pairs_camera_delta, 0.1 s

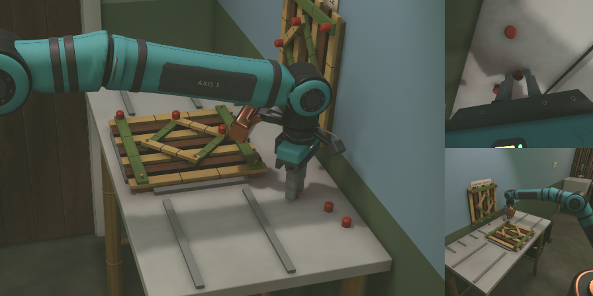R 145 83 1485, -3 86 52, -49 44 -76, 26. Camera 853, 4 -85 -52

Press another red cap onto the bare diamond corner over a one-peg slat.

position x=+0 y=+0 z=+0 grip=-26
